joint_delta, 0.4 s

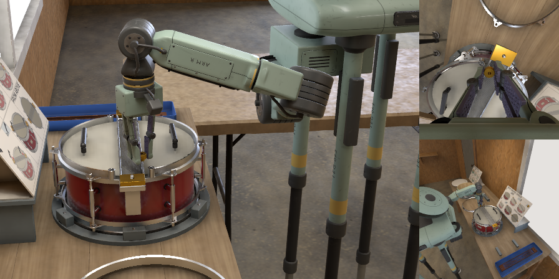R joints -84 112 71 94 65 106 -122, 627 253 1029, 0 -1 -100, 97 26 0, 20. Torso joints 593. Base. Camera 826 1581 1658, -23 -88 -41, -97 25 1

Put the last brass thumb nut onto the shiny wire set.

R529508547425519487226492 B500500500
